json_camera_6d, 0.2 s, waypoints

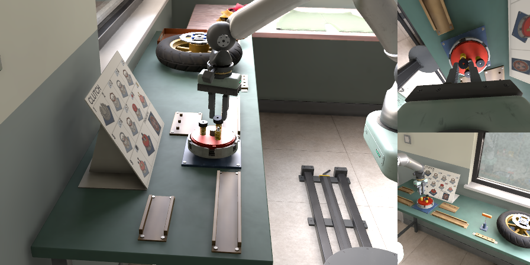R 54 -50 1367, -2 88 48, -95 -16 27, 24. Base. Camera 700, 2 -90 -44
{"arm": {"position": [0.054, -0.050, 1.367], "rotation": [-0.311, 0.447, -0.839, -0.950, -0.163, 0.266], "gripper": 0.024}, "base": [0.000, 0.000, 0.000]}

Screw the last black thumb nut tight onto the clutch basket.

{"arm": {"position": [0.053, -0.048, 1.370], "rotation": [0.060, 0.438, -0.897, -0.998, 0.051, -0.042], "gripper": 0.018}, "base": [0.000, 0.000, 0.000]}
